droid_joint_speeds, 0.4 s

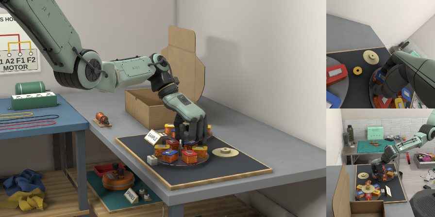R joints -14 33 55 -37 -90 93, 698 26 43, 0 0 -100, 19 -98 0, 26, tips 20 24 148, 20 86 150, 8 52 87, -13 48 78. Torso joints 724. Camera -393 -1033 550, 66 71 -25, 73 -68 0

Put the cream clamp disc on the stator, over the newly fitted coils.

[0.00, -0.03, 0.35, -0.01, -0.25, -0.19, 0.95, 0.002, 0.044, -0.008, 0.005, -0.044, -0.007, -0.002, -0.001, -0.008, 0.000, 0.000, -0.008, 0.000]
